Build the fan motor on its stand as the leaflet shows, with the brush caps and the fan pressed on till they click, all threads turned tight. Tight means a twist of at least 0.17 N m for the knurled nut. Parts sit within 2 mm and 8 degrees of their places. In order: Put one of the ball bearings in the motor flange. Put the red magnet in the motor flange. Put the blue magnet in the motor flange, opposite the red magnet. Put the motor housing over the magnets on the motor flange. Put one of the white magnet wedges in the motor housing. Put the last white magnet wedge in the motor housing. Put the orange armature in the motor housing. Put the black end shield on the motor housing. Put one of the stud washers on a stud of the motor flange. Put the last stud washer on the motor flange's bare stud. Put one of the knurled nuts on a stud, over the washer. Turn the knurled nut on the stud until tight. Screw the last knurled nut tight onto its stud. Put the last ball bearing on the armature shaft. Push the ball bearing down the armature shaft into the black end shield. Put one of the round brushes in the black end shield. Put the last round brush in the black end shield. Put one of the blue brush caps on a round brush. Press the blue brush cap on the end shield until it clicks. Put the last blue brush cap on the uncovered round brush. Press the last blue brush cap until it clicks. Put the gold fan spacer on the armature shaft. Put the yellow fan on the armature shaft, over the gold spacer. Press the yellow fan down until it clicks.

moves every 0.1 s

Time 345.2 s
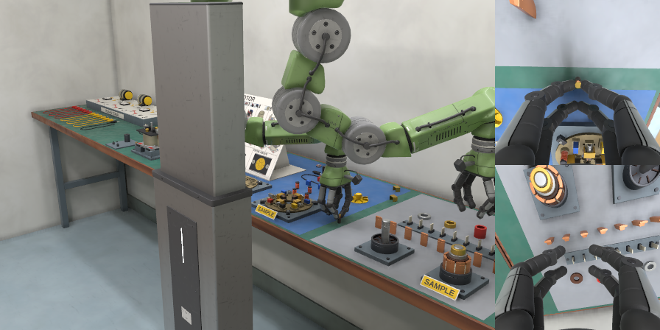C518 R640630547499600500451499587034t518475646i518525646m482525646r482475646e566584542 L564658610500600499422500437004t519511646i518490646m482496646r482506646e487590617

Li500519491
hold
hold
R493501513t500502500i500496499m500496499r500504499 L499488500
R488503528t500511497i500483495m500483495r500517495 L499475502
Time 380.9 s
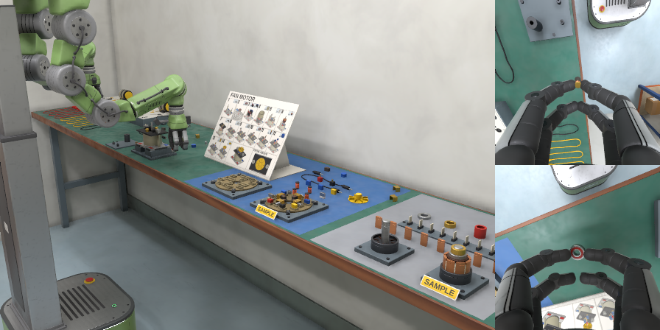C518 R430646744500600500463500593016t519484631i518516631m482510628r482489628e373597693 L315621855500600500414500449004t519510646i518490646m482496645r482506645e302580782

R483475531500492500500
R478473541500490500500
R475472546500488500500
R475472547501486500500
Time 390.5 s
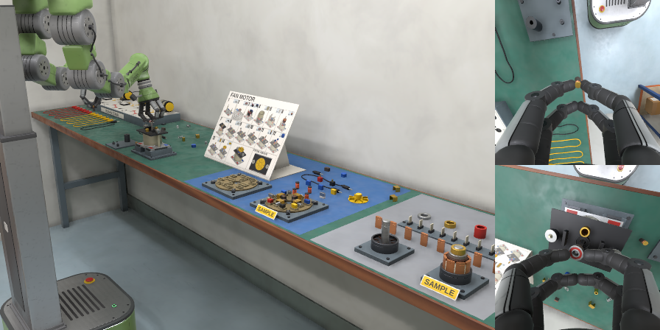C518 R397631801522597487422525557016t519483631i518515629m482506626r482494626e370580734 L314622855500600500414500449004t519510646i518490646m482496645r482506645e302580782

R499504498i501488495
R499502498i501488495
R499501498i501488495
R498500498i501488495
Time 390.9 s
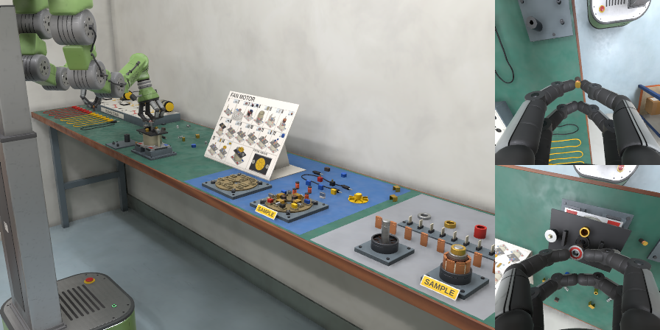C518 R397631801522597487422526557016t519483631i518515630m482506626r482494626e370580734 L314622855500600500414500449004t519510646i518490646m482496645r482506645e302580782

Rt499510494i501488495
R498500498i502488495
Ri502488495
R499501499i502488495
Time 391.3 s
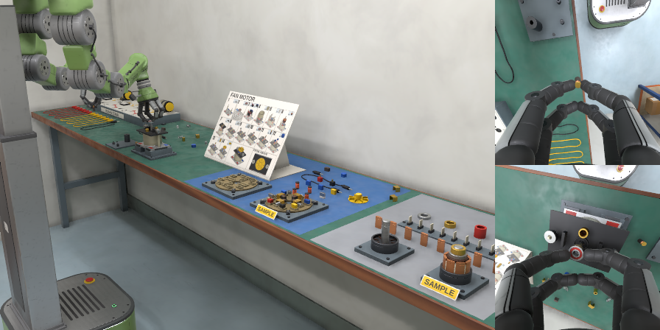C518 R396631801522597487422526558016t518484631i518515630m482506626r482494626e369580734 L314622855500600500414500449004t519510646i518490646m482496645r482506645e302580782

Ri501488494
R499502498i501488495
Ri501488495
Ri501488495
Ri501488495
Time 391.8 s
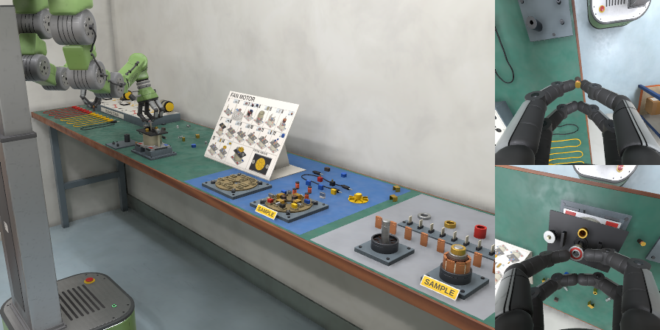C518 R396631801522597487422525557016t518484631i518516630m482506626r482494626e369580734 L314622855500600500414500449004t519510646i518490646m482496645r482506645e302580782

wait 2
R501502498
R502501498
R503501498
R503501498
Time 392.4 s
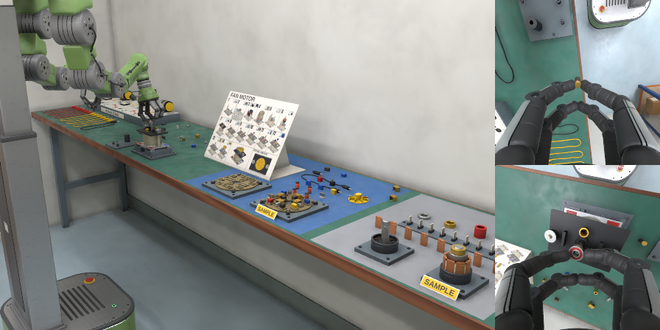C518 R397631801522597487422525557016t518484631i518516630m482506626r482494626e370580734 L314622855500600500414500449004t519510646i518490646m482496645r482506645e302580782

R503501498
R503501498
R503501498
R503501498
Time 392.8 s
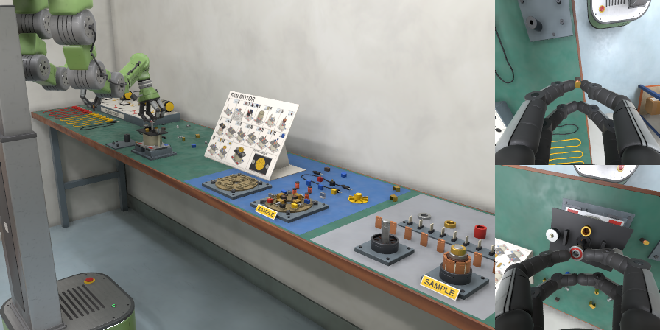C518 R398631801522597487422525558016t518484631i518516630m482506626r482494626e370580734 L314622855500600500414500449004t519510646i518490646m482496645r482506645e302580782

R502502498
R502502498
hold
hold
hold
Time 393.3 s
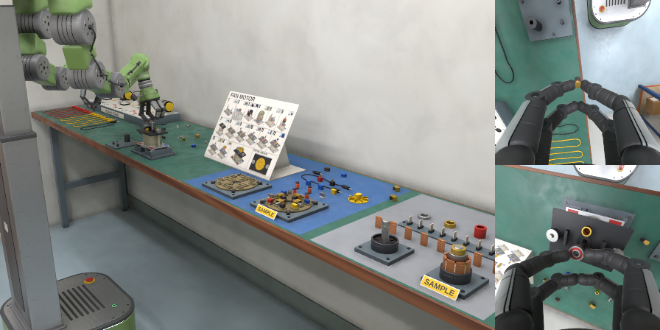C518 R398631801522597487422525558016t518484631i518516630m482506626r482494626e370580734 L314622855500600500414500449004t519510646i518490646m482496645r482506645e302580782

R502500498
hold
hold
R502499498
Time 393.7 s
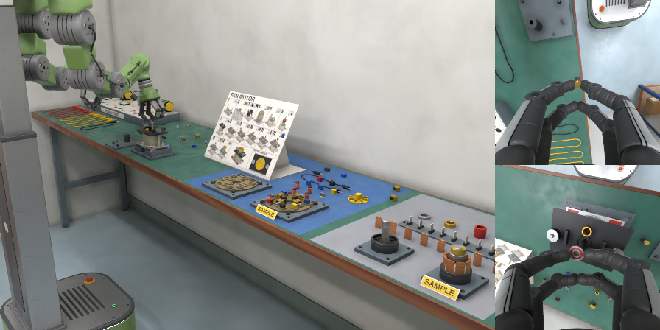C518 R398631801522597487422525558016t518484631i518516631m482506626r482494626e370580734 L314622855500600500414500449004t519510646i518490646m482496645r482506645e302580782

hold
R501500499
R501501499
R500502498
